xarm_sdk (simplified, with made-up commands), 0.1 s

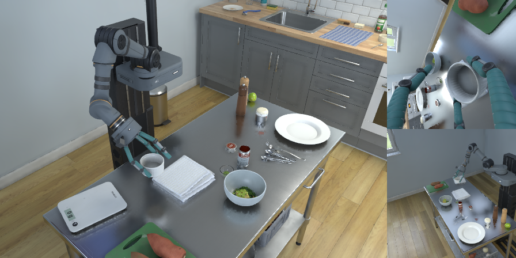R 511 -357 165, 71 25 -65, -1 -93 -38, 102. Base. Camera 1238 -1025 1009, -53 63 -57, 76 65 1
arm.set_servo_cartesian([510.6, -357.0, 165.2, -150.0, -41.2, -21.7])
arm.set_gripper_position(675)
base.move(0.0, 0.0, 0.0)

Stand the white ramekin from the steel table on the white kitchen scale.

arm.set_servo_cartesian([488.5, -407.9, 160.2, -150.0, -41.2, -30.2])
arm.set_gripper_position(597)
base.move(0.0, 0.3, 0.0)
